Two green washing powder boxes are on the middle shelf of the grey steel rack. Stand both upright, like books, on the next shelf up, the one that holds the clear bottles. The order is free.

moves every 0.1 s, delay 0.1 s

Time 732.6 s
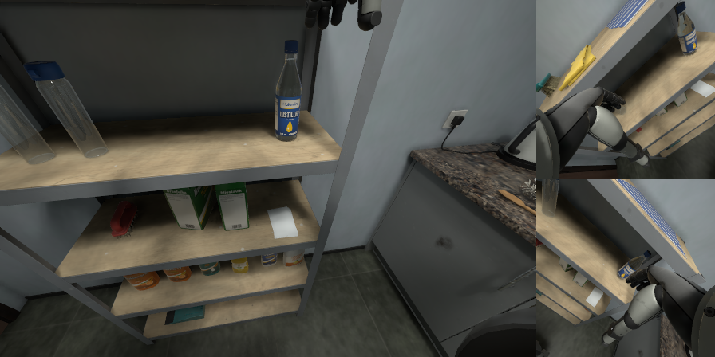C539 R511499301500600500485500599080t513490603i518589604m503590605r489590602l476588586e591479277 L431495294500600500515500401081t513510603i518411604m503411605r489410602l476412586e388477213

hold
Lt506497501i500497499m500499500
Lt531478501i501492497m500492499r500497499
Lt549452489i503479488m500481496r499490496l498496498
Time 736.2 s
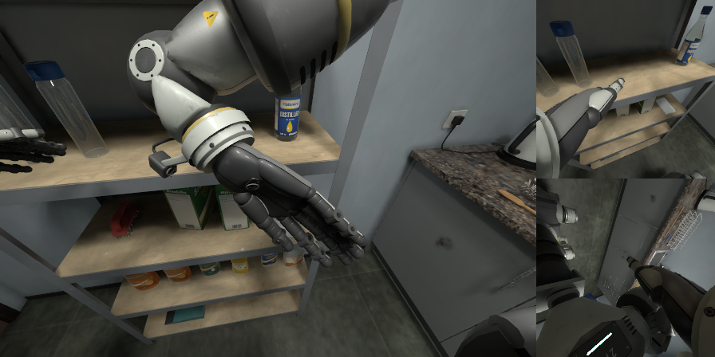C539 R498543265508534406585546524024t546587563i522618585m504629585r485622582l467602573e546482300 L418544299563577498515484402024t547413563i522382585m503371585r485378582l467399574e366549216

R492520492478515480500e498563536 L505543507498490491500
R492518496477514480500e504570532 L506542507499490492500
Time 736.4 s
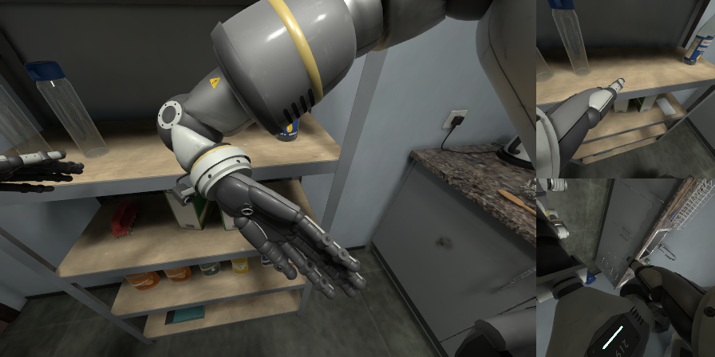C539 R496547263499517402593536506024t546587563i522618585m504629585r485622582l467602573e543492307 L419553301569573500521481404024t547413563i522382585m503371585r485378582l467399574e368558215

R492517499477513480500e507568524 L506541507500489493500e515532486
R493516503477512479500e505556514 L506539507502489493500e517531484
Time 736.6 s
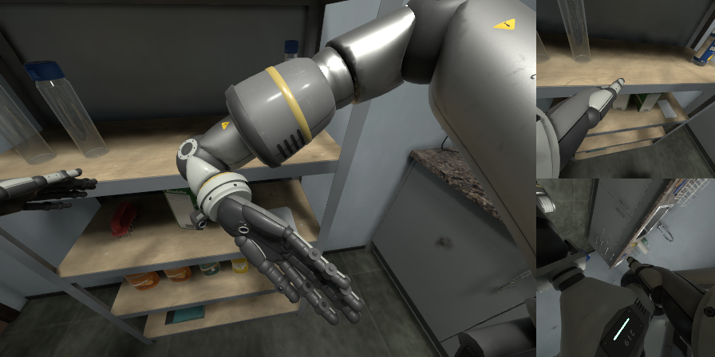C539 R493551261490501401597521490024t546587563i522618585m504629585r485622582l467602573e543507314 L420562303573568505527478406024t547413563i522382585m503371585r485378582l467399574e371567212

R493516506476511479500e501544508 L506539506504490493500
R493517511476510479500e505548505 L507538507505491494500
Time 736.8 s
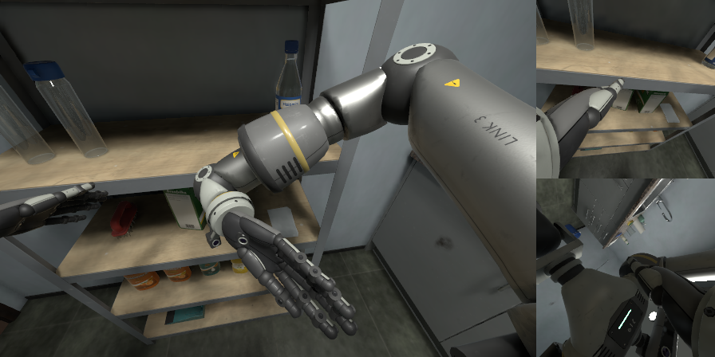C539 R491554262480486403598503479024t546587563i522618585m504629585r485622582l467602573e544520317 L422571305576564512533478408024t547413563i522382585m503371585r485378582l467399574e375573209

R493519516476509478500e515559502 L507536508506491494500
R495521520475508478500e521565497 L509534509508491495500
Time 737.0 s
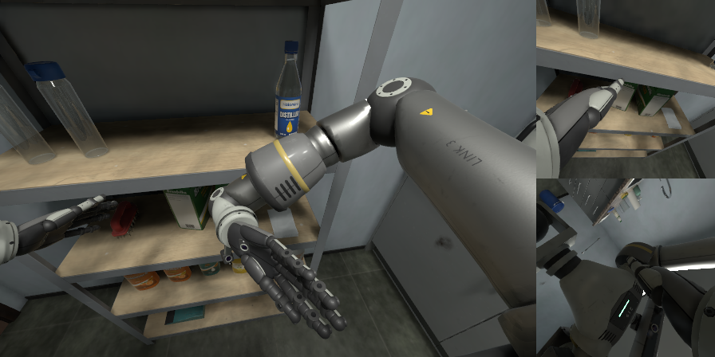C539 R489557265469472409595483473024t546587563i522618585m504629585r485622582l467602573e545530319 L423579307578559520538479410024t547413563i522382585m503371585r485378582l467399574e380581206

R495522523474507479500e523564491 L512532510510492496500
R495524528474506479500e523560486 L514529511511493497500
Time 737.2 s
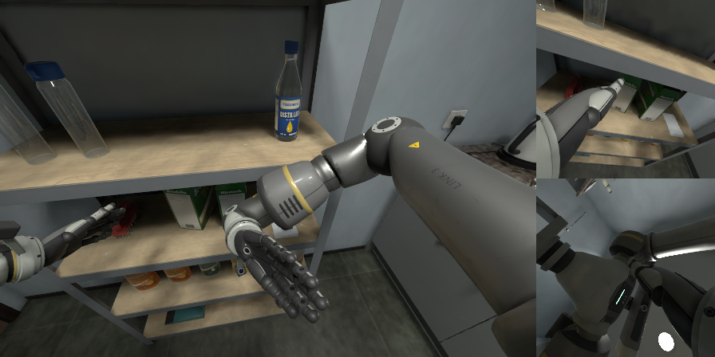C539 R488561269458462418588462473024t546587563i522618585m504629585r485622582l467602573e550544318 L425587309579555528544483412024t547413563i522382585m503371585r485378582l467399574e386588202

R495527532474505479500e522556482 L515528512511493497500
R496529536473505480500e520552478 L518526513512494497500
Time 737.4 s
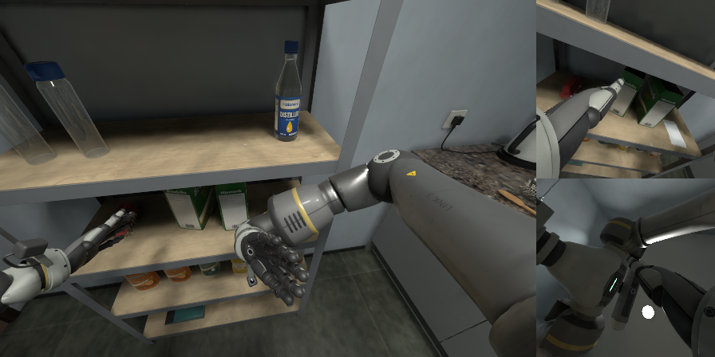C539 R486566276448454428580444479024t546587563i522618585m504629585r485622582l467602573e554557315 L428593311579550537548489413024t547413563i522382585m503371585r485378582l467399574e394595200

R496531539472504481500e518547475 L520524514512495498500
R497532542472503482500e516544472 L521522516512496498500
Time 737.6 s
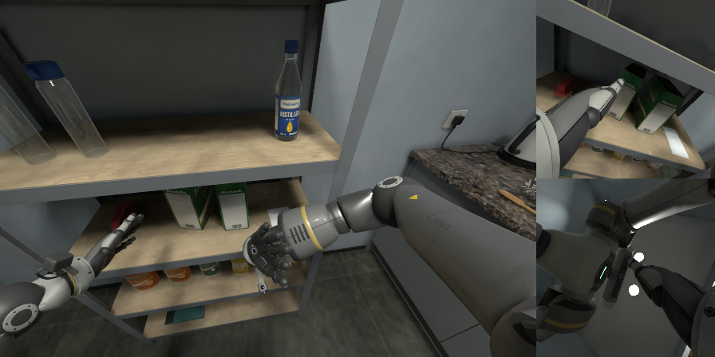C539 R485572284438449440570429489024t546587563i522618585m504629585r485622582l467602573e559568310 L432598314578544544552495414024t547413563i522382585m503371585r485378582l467399574e402601199

R497533546472503483500e515541470 L522520517512496498500
R498532549472504484500e512534472 L522518518512496498500
